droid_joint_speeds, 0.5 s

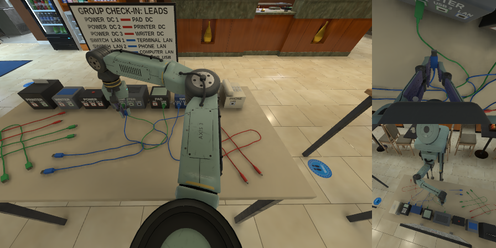R joints 13 106 -87 84 105 -93 56, 721 289 877, 3 1 -100, 27 -96 0, 15. Torso joints 563. Base. Head 0 46. Camera 237 0 1293, 70 0 -72, 0 -100 0

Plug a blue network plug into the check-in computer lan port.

[-0.05, -0.08, -0.13, -0.36, -0.07, 0.04, 0.08, 1.00, -0.001, 0.000, 0.000, 0.000, 0.00, 0.00]
